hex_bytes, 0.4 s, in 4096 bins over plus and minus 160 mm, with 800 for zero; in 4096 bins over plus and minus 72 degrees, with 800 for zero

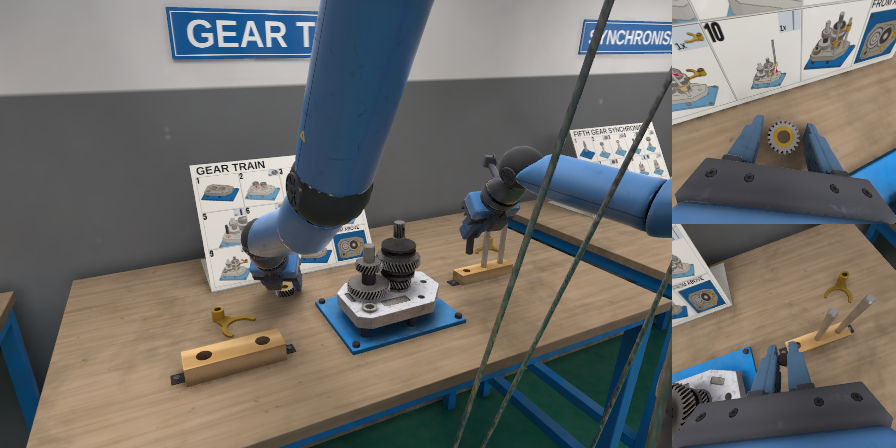R 287 350 883, -14 77 63, 97 0 23, 15. L -123 470 878, 7 76 64, 99 1 -11, 56. Base. Camera 493, 0 35 94, 100 1 0

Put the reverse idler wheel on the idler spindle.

5BD57050F87980A774FEF7FE805800800800800E56800800800
